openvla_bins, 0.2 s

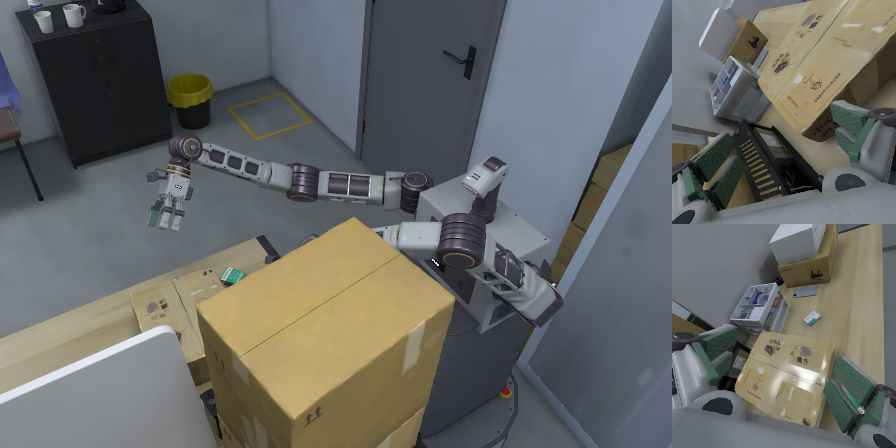R -471 12 1591, -25 96 -10, -52 -4 85, 112. L -214 233 1581, -71 69 12, -11 -28 96, 112. Camera 1468, 3 -73 -68

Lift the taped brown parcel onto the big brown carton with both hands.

128 139 138 128 128 128 255 127 138 138 128 128 128 255
